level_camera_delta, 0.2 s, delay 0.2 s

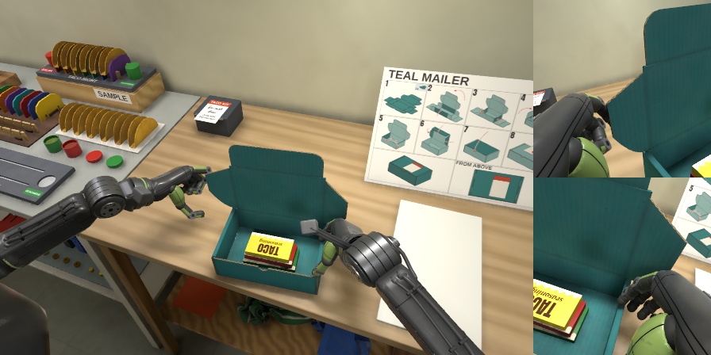R 68 657 446, -40 91 13, 32 0 95, 67, tips 15 5 125, 22 86 125, 4 87 125, -13 83 122, -27 82 111. L -175 616 578, 62 78 2, -40 34 -85, 41, tips 15 -8 118, 15 -85 118, 6 -44 74, -10 -40 66, -21 -39 60. Base. Camera 1580, -5 69 72, 100 7 0

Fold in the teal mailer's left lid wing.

R500512499497500499484t500508500i500496500m500498500r500498500l499502499 L500503496503498501499t500500500i500500500m500500500r500500501l500500501 B500500500
